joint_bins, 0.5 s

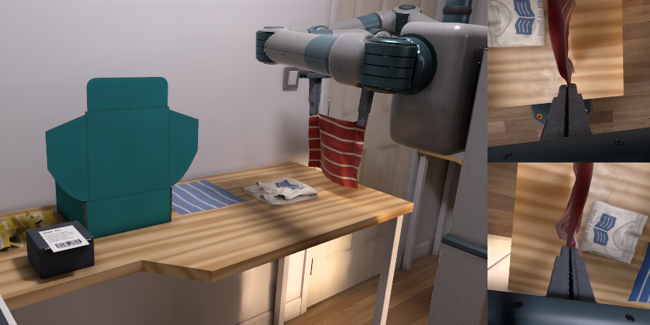R joints 110 30 -110 103 -72 78 -112, 576 -137 277, -7 0 -100, 0 100 0, 2. L joints 92 -5 -84 116 -89 97 121, 370 -136 277, 7 0 -100, 0 -100 0, 2. Torso joints 805. Base. Camera -497 1156 547, 71 -65 -27, -66 -75 6

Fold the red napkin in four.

128 128 128 129 128 128 129 10 128 128 128 129 128 128 129 9 128 83 92 128
